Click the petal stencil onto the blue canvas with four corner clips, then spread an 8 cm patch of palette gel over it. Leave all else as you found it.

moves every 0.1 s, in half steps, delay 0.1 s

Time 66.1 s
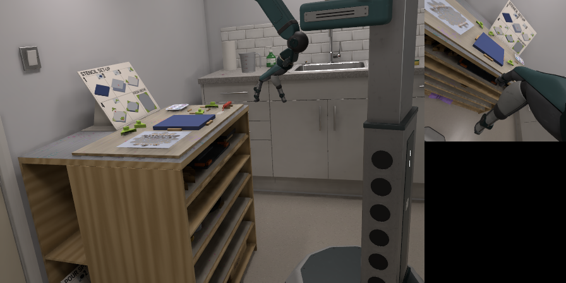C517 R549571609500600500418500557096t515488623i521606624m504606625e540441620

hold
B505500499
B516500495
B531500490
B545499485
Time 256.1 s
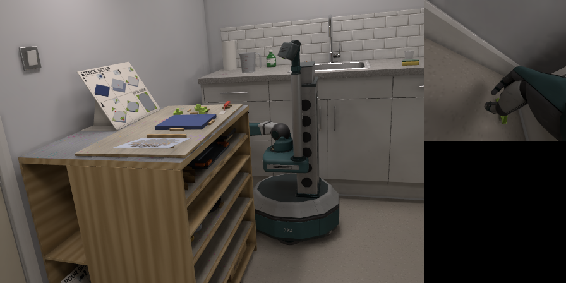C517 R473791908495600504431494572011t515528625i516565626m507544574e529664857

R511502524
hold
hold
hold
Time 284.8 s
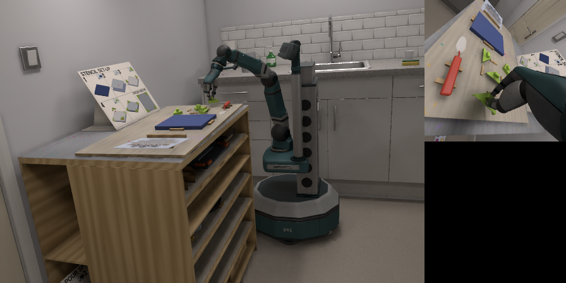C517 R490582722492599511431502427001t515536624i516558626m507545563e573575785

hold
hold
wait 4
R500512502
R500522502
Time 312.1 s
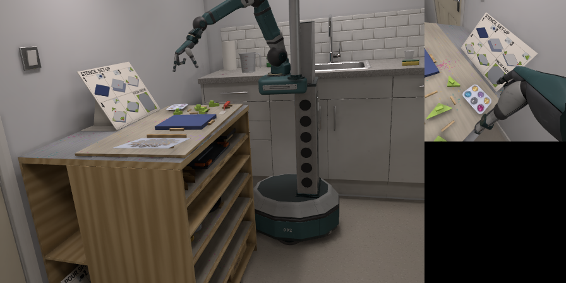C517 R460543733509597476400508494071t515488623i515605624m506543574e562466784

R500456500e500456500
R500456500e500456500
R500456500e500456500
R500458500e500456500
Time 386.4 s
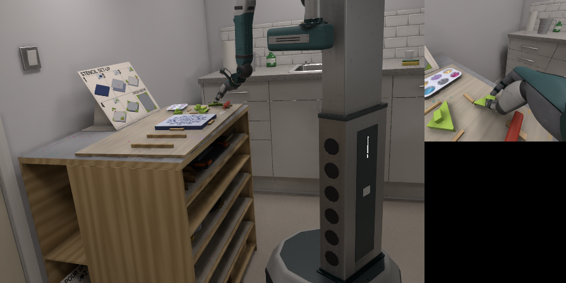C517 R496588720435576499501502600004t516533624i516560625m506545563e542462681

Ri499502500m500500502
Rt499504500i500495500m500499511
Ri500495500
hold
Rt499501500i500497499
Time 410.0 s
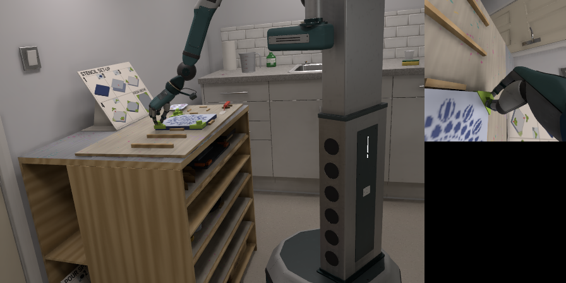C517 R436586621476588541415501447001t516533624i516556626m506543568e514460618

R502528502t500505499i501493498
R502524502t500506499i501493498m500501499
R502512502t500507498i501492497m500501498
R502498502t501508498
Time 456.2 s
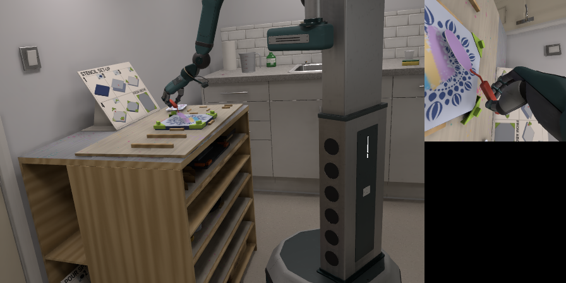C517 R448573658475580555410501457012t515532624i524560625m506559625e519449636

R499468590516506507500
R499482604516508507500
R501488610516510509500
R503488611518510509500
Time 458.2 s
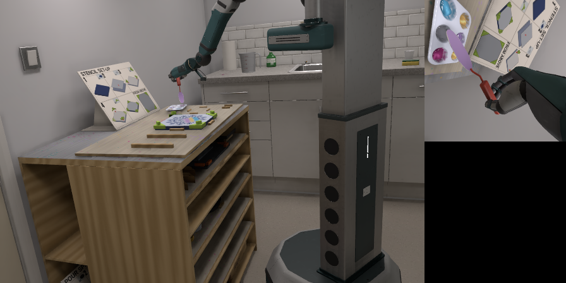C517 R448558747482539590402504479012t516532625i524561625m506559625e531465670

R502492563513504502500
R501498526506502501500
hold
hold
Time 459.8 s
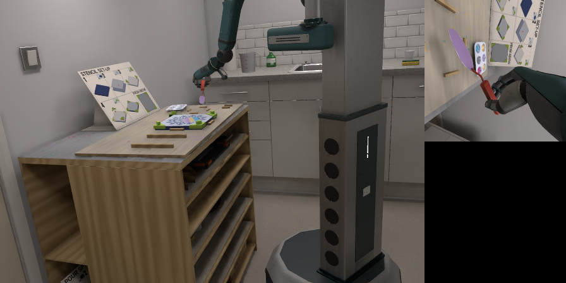C517 R483568728497569572400497498012t516532625i523561625m506559625e538449671

R583528433469520500500
R583528433469520500500
R581528436471520499500
R572524441475518499500
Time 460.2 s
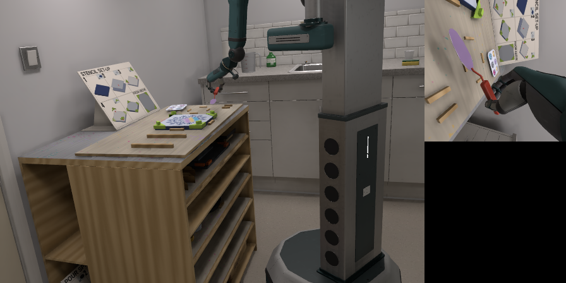C517 R500575713505583555401498512012t516532625i523561625m506559625e540444670

R548516462484512499500
R521508484491506498500
hold
hold
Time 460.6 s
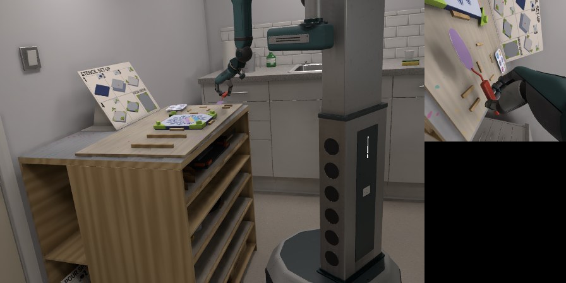C517 R508578705509588546402500520012t516532625i523561625m506559625e541442670

hold
R502520500
R502540500500502500500t500519493
R502552500498502500500
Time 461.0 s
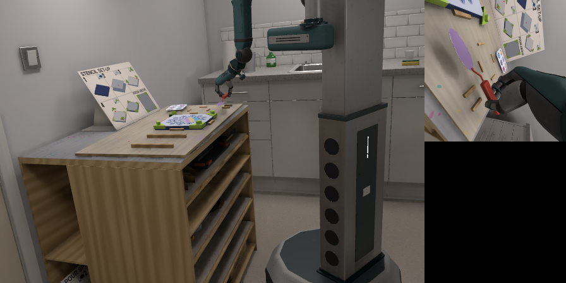C517 R508580705510588546402500520012t516532625i523561625m506559625e541443671

R500548500
R502536500
R500522500
R500510500498502500500
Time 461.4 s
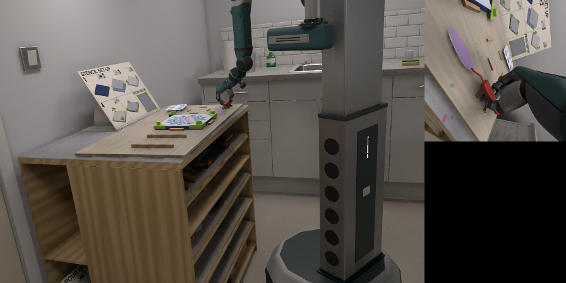C517 R509589706510589545402500521012t516532625i523561625m506559625e538452673

R500504498
R500502500
hold
R500502500
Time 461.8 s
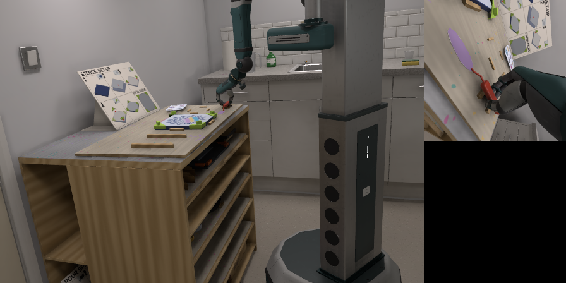C517 R509590706510589544402500521012t515532624i523561625m506559625e538454674

hold
Rt500515495i500495498m499492496
Rt500505499i500498500m500497499
Rt500499500i500501500m500501500
Rt500497500i500503500m500503500
Rt500495500i500505500m500505500
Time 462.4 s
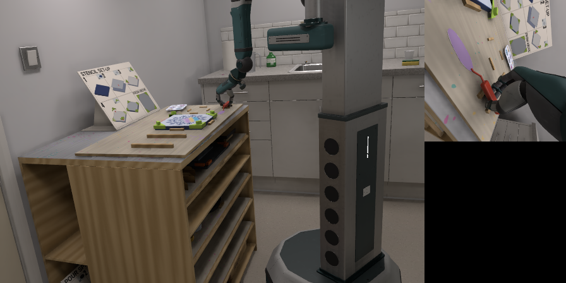C517 R509590706510589544402501521015t515531625i524562625m506561625e538454674

Rt500490499i500512500m500512499
Rt500492500i500508501m500510500
Rt500495500i500506500m500506500
R500496500t500499500
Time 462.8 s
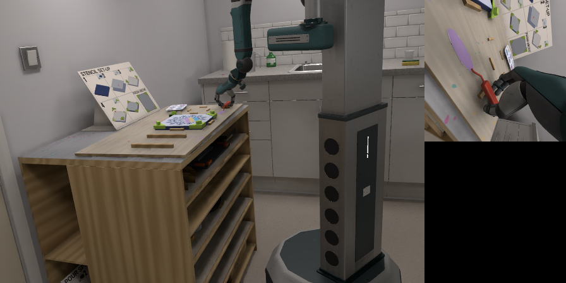C517 R509590706510589544402500521034t515522624i524571625m506571625e538454674

R500472500i500501500
R500444500i500499500
R500432500
R502438500
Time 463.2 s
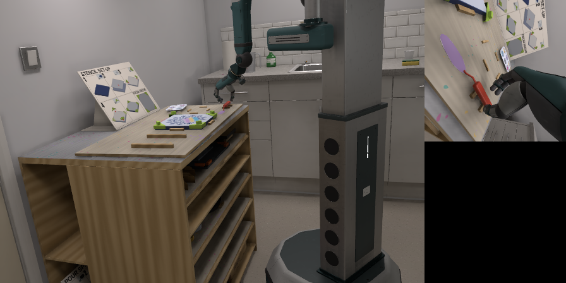C517 R508583706510589545402500521035t515522624i524572625m506572625e539448672

R500460500
R500482502500500500500
R500494502
hold
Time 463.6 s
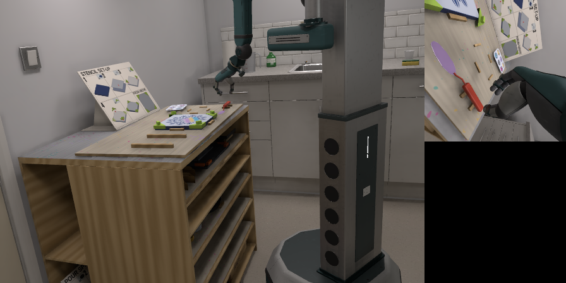C517 R509576705510589545402500521034t515522624i524571625m506572625e542440670

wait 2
Rt500499501i500502501m500499500
Rt500492502i499510503m499491496
Rt500480502i496522502m499478479
Rt500472499i494528498m500473459
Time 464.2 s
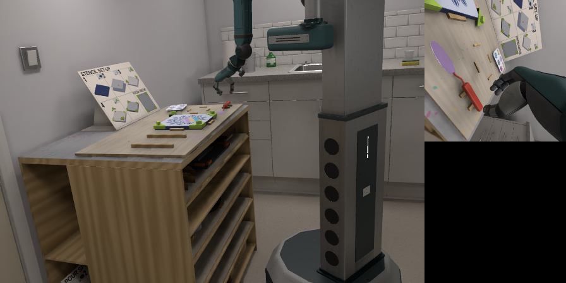C517 R509575706510589545402500521037t515520625i524575626m506569624e542440670

Rt500474497i493523496m500481459
Rm500494473
Rm501500488
hold
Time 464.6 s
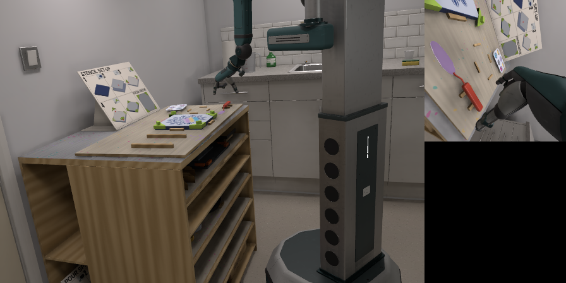C517 R509575706510589545402500521068t515490624i516604624m506543580e542440670

Rm501500497
R479496488491504504500t500511501i499489501
R441486468476514511500m500500499
R412480456464524515500t501514501i500485501
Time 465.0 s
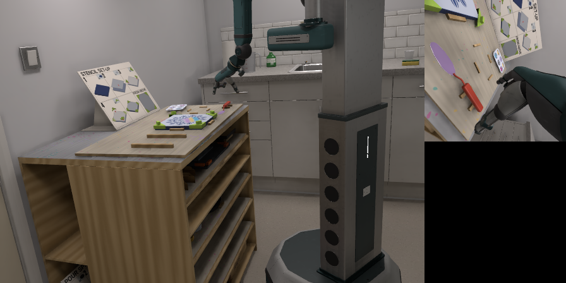C517 R507575705510590542403500523068t515490624i515603625m506543575e542439669

R403480449458528514500t500512500i500487500
R400482448459530512500t500512500i500487500
R400488448461530511500t500513500i500488500
R400498446463532509500t500512500i500488500
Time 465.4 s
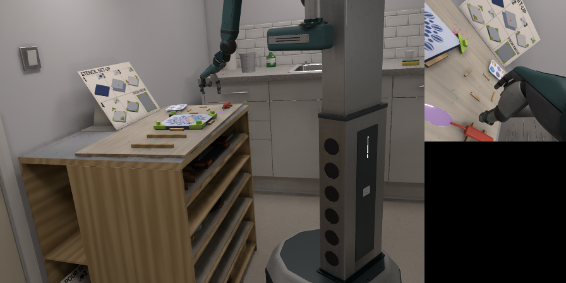C517 R488572694506599515409499541042t515507624i515584625m506543574e537436661

R400508446463532509500t500510500i500488500
R400516448465534509500t500509500i500490500
R402522447467534506500t500509500i500495500
R402524447469534506500t500501499i500496499
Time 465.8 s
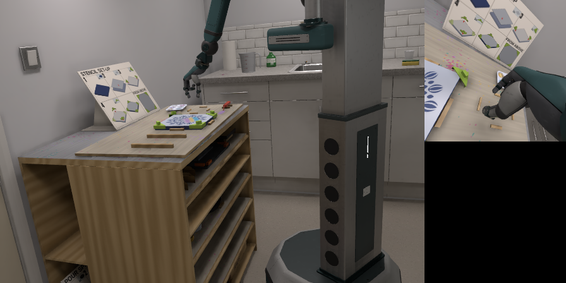C517 R467573683500599487421508561022t515520625i515570625m506543574e530442654

R402524447468536504500t501511498i502486497m500500498
R425520459476530503500t500503499i500496499m500500499
R464510480t501512498i501491498m500500498
R491500496498504502500t500499500i499504501m500500501
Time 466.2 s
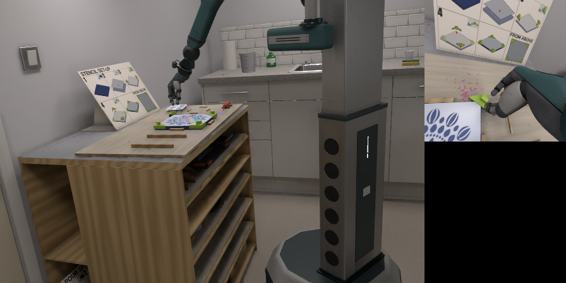C517 R448578672492594467437521575008t516528623i516560624m506543573e522453649

Rt500505499i500496499m500500499
Rt499495502i499507502m500500502
hold
hold
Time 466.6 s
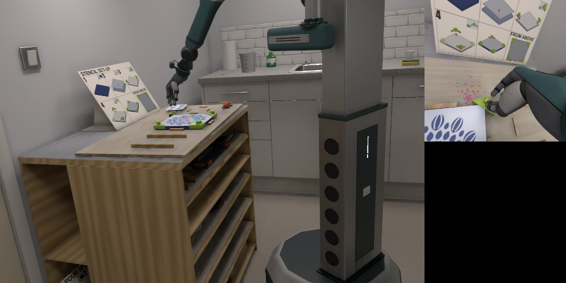C517 R446578671491594466438521576005t516531623i516560624m506543573e522454649

hold
R500518500
R500536500i500501500
R500544500
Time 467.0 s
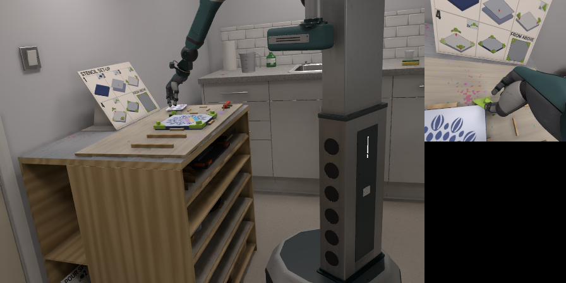C517 R446579671491594466438521576013t515527625i515566625m506543575e521455649

R500540500t500507500i500495500
R500526500i500495500
Ri500495500
Rt500506500i500495500
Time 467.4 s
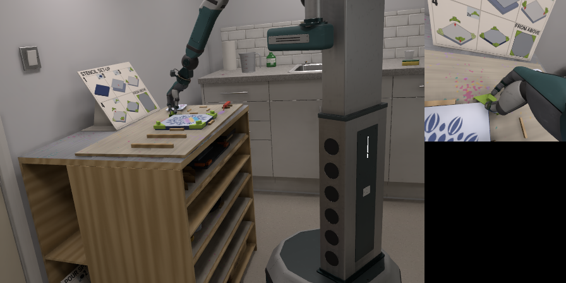C517 R446587671491594466438521575007t515531625i515563626m506543575e520461649

Rt500501500i500494500
Rt500500499i501494500
R500502500500500500500i501493500
Rt501507498i501496498m500500499
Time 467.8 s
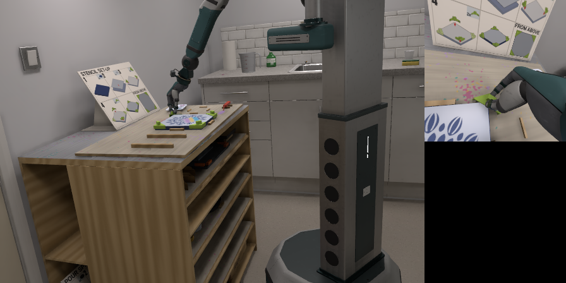C517 R446587671491594466438521576003t515533625i516558626m506543575e520461649

Rt501512498i501493497m500500497
Rt501513497
Rt501511497i501493497m500500497
R500500500m500500497
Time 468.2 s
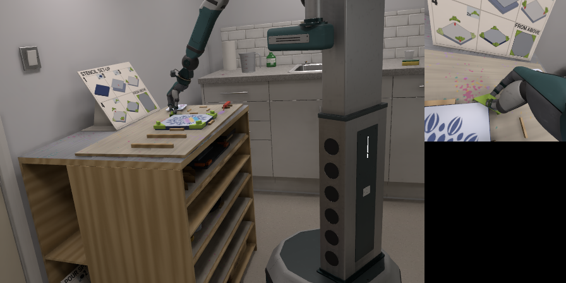C517 R446587671491594466438521576001t515535625i516557626m506544572e520461649

Rm500500497
Rt501508498m500500497
hold
R498500502500500502500m500500497
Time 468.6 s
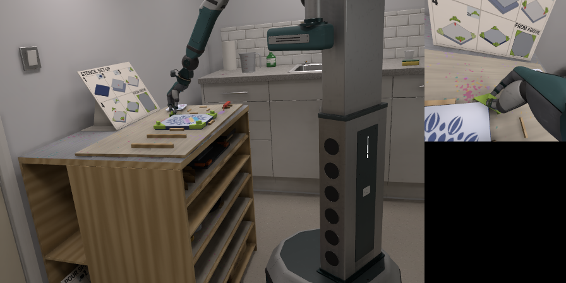C517 R446587671491594466438521576000t515536624i516558625m507544569e520461649

R497496507503502507500
R494494511505502513500
R491494518506504519500m500500497
R490498520508504521500
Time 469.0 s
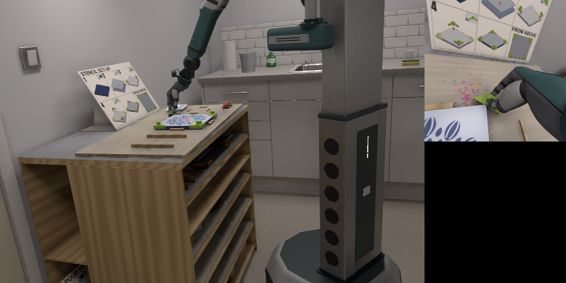C517 R445586673484594469438515577000t515535625i516558625m507544566e520461650

R491506518508504521500
R494512511506506519500m500501498
R501510506495518525500
R507508503484530534500
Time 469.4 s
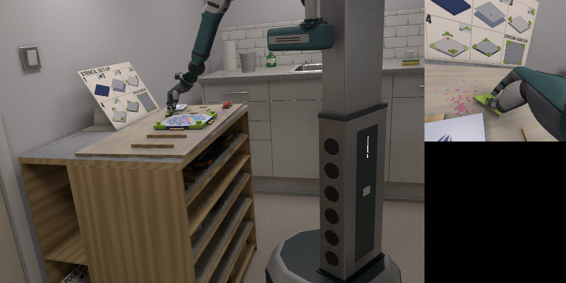C517 R443587676469591473440503580001t516535625i516558625m507545563e520463651

R508508500477536539500
R508506500477532539500t499506498i501494498
R506504499487520527500t500502499i500498499
R504502499494508511500t501499500i500501500
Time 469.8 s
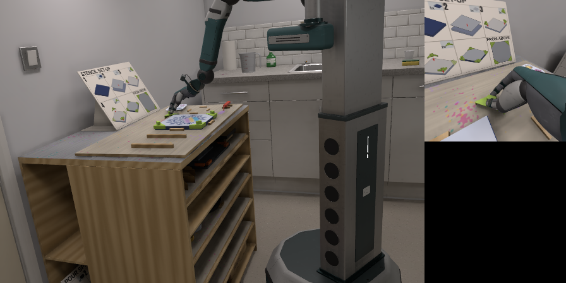C517 R443588676441575472459502591001t515535625i516558625m507545563e520468652

Rt501497500i500503500
Rt501496500i500504500
hold
Rm500499503
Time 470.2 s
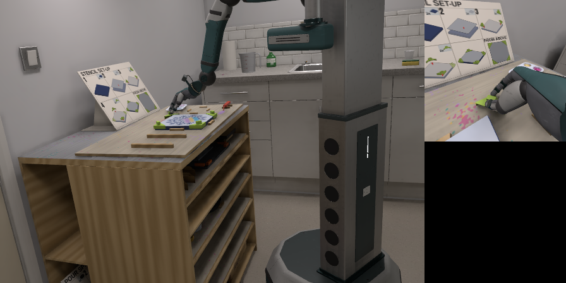C517 R443588676439574472460502592006t516532625i516561625m507545563e520469652

Rt499499500m500499504
Rt499506500i500496500m499499511
hold
Ri500495500
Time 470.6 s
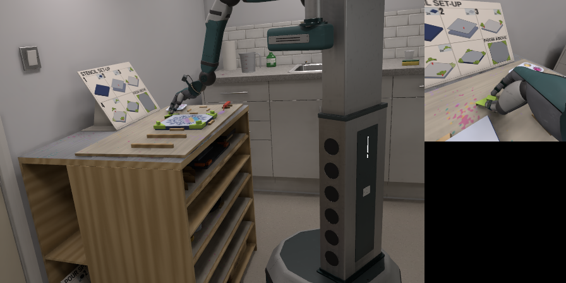C517 R443588676439574472460502592004t515533625i516561626m506543570e520469652

Rt500503500
Rt500504499i500496499
Rt500508497i501492497m500500497
R500496500
R502476498t501509497i502491497
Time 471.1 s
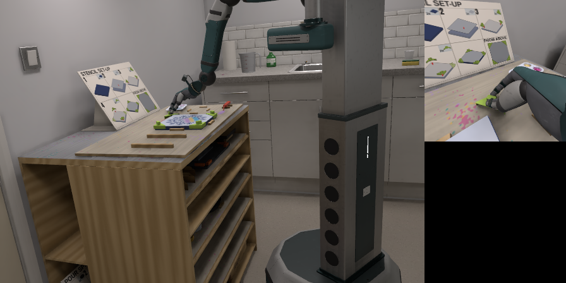C517 R443588676439574472460502592001t515536625i516559626m506544573e520469652

R504456491500498500500i501492498m501500497
R514462475500496500500
R521480461500494500500m500500497
R522498457500494500500
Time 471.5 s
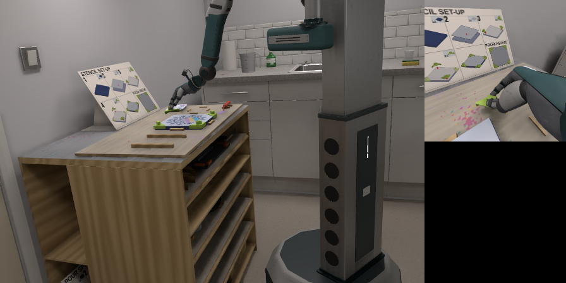C517 R445581674439574471459502591000t515536624i516558626m507544570e520462651

R521504459500494500500m500500497
R513504473
hold
Rm500500497
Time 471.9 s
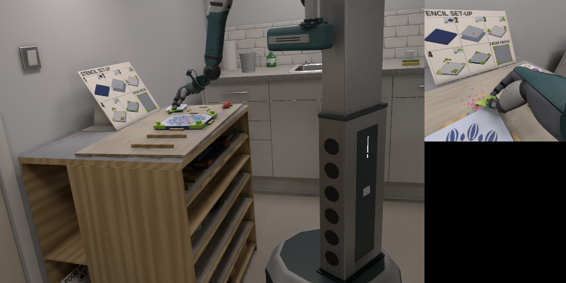C517 R449581667440574469456502590000t515536624i516558626m507544567e520460648

hold
hold
R502514498499502504500m500501498
R503524495496504509500
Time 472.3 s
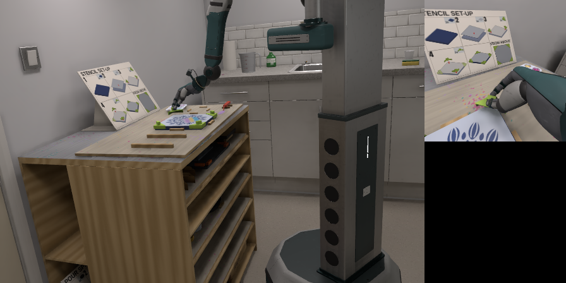C517 R449581666440574469456502590000t515536624i516558626m507544564e520460648

R506520491
R508510488
R506512491
R503520495
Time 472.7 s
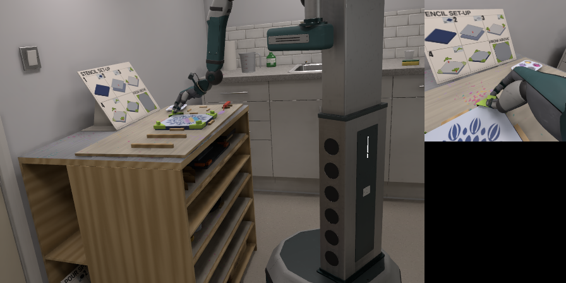C517 R450585665437571469457502590001t515536624i516558626m507545563e519464648

R500524498
R502526498500500500500
hold
hold
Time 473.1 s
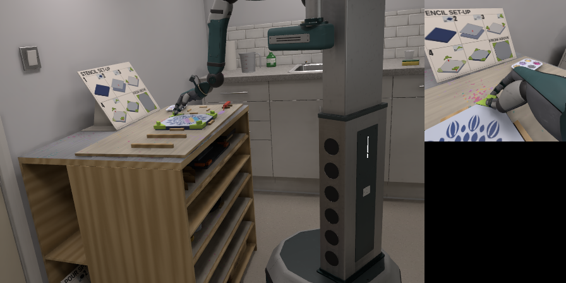C517 R450587665435570469457501591000t516536624i516558626m507545563e518467648

R500508498
R498494498
R498490500
R498490500
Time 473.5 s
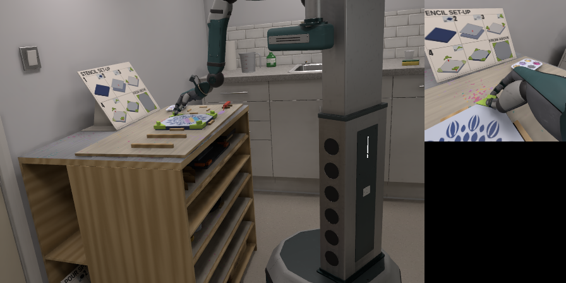C517 R450586664436570469457501590000t516536624i516559626m507545563e518466648

R500492500
hold
hold
hold
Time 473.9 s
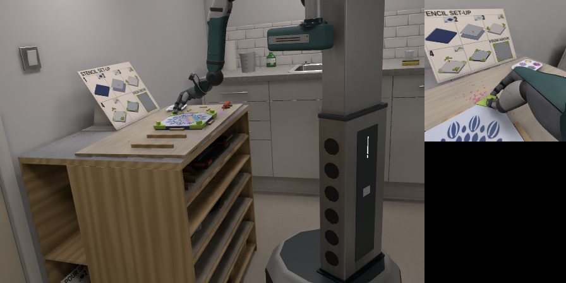C517 R450585664436571469457502590001t515536624i516559626m507545563e518465648

R500502500
R500506500t501507498i501493498
Rt500502499i500498499
Rt500499500i500501500
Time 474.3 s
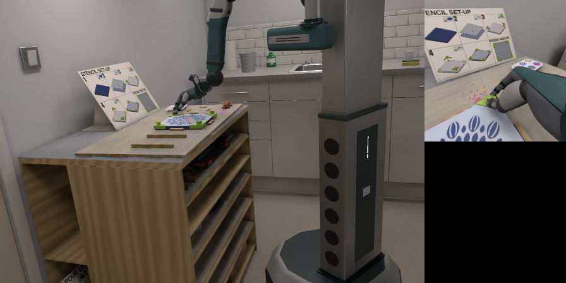C517 R450586664436571469457502590001t515536624i516559626m507545563e518465648

Rt500497500i500503500
Rt500495500i499505500
Rt500491500i499508499m500499505
Rt500493500i499506500m500499504
Ri500503500m500499508
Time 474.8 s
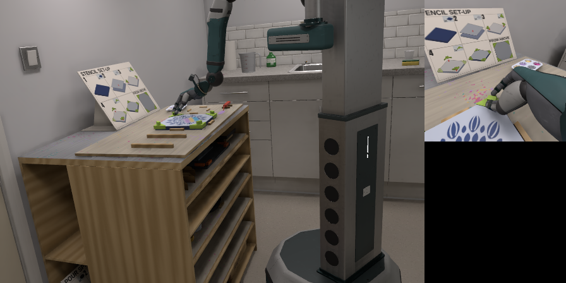C517 R450586664436570469457502590008t515531624i515564626m507545563e518466648

R502494500m500500504
R502464500m499501504
R500436500m499500502
R500448500m500500502
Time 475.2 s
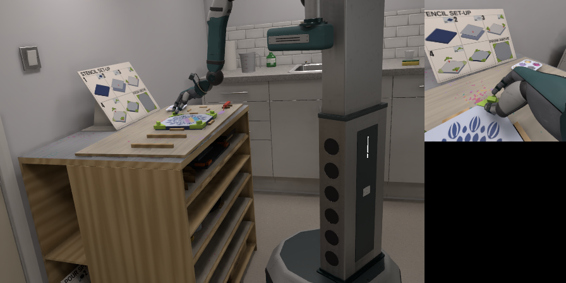C517 R450583664436570469457502590014t515527624i515568626m507544570e519463648

R500476500m500500502
Rm500500502
Rm500500502
hold
